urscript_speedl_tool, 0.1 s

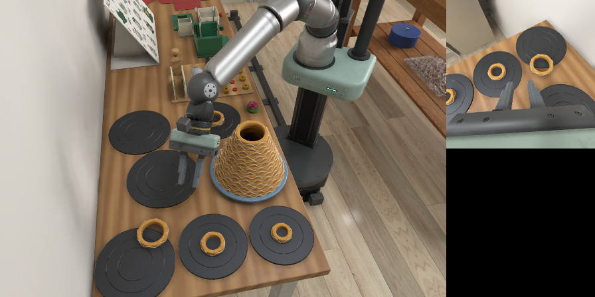R -86 672 494, -17 77 -62, -97 0 26, 26. Camera 1621, 0 75 67, 100 0 0

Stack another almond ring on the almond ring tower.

speedl(in_tool([0.024, 0.107, 0.198, -0.13, 0.51, 0.14]), a=5)
rq_move(194)
